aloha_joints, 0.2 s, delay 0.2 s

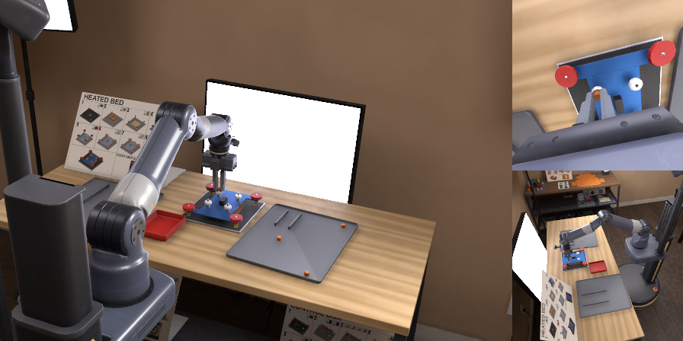R joints -3 69 36 0 75 0, 704 34 69, -1 0 -100, 5 -100 0, 13. Torso joints 499. Base. Camera -966 -744 976, 85 33 -42, 37 -93 3
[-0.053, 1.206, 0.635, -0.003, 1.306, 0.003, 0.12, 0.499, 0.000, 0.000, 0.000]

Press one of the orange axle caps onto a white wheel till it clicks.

[-0.053, 1.204, 0.635, -0.003, 1.307, 0.003, 0.24, 0.499, 0.000, 0.000, 0.000]
